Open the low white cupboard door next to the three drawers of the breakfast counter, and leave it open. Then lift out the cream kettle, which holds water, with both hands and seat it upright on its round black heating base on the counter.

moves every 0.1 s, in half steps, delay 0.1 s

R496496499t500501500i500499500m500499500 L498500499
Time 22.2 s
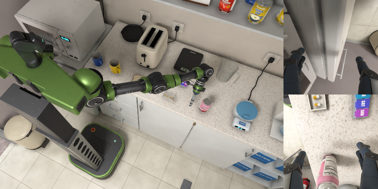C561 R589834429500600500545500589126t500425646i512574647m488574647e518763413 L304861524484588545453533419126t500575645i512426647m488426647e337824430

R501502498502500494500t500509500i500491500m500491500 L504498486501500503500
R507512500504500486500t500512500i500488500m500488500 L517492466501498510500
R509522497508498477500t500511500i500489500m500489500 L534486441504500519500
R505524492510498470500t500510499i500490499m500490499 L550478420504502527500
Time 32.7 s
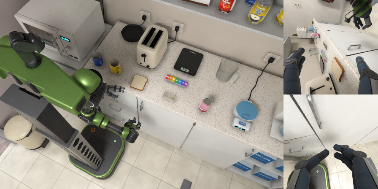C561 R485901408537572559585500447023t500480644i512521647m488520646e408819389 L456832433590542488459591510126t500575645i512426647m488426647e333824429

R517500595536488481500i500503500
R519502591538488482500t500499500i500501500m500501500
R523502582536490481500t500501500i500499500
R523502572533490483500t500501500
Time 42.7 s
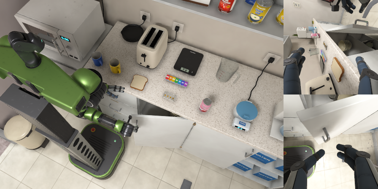C561 R482874387541588524586471458030t500476646i512523646m488523647e394812396 L456832433590542488459591510126t500575645i512426647m488426647e333824429

R551404528500496478500
R553412539503496481500
R558434557510490485500
R562460574514486490500
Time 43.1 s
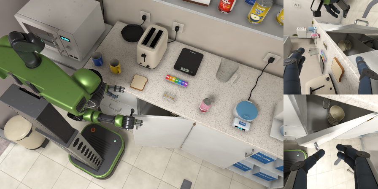C561 R491858393550583526584462461030t500476646i512523646m488523647e394813388 L456832433590542488459591510126t500575645i512426647m488426647e333824429

R568486582518484495500
R571504585516484501500
R569530578509490508500
R559556567501496517500
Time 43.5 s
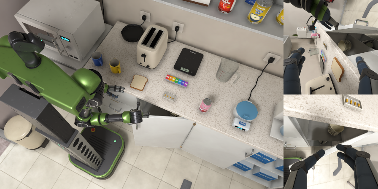C561 R504858408548580537587465465030t500476646i512523646m488523647e407819379 L456832433590542488459591510126t500575645i512426647m488426647e333824429

R541580548493502522500
R525592528489506524500
R509584508487508520500
R501566498489510517500
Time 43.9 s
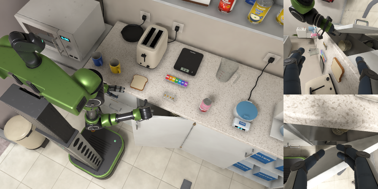C561 R510873415537587531590475464030t500476646i512523646m488523647e420822377 L456832433590542488459591510126t500575645i512426647m488426647e333824429

R494540494
R498518496m500499500
R498504496499500502500
hold
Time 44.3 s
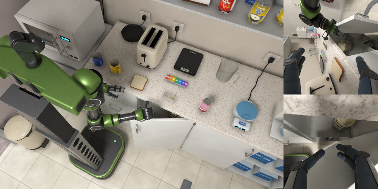C561 R509878414534590528590478462030t500476646i512523646m488523647e421823377 L456832433590542488459591510126t500575645i512426647m488426647e333824429

R498498499
hold
hold
R496500476494506501500
